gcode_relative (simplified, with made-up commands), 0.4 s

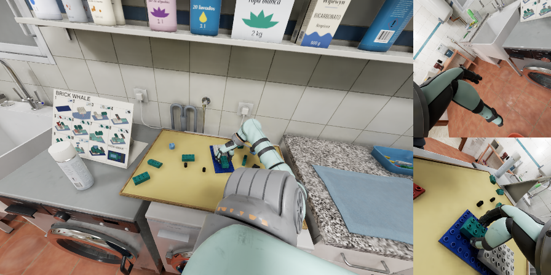R 168 -603 893, -2 2 -100, 86 51 -1, 27, tips 13 18 104, 20 58 105, 6 58 105. L 541 148 1095, 0 0 -100, -100 0 0, 81, tips 13 10 103, 18 -89 104, 3 -90 105. Base. Head -66 36. Camera 69 -82 1431, 28 -74 -61, -91 -41 7

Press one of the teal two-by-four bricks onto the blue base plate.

T1 G91 G1 X1.3 Y-1.0 Z-7.2 A0.2 B0.0 C0.0 S12.1
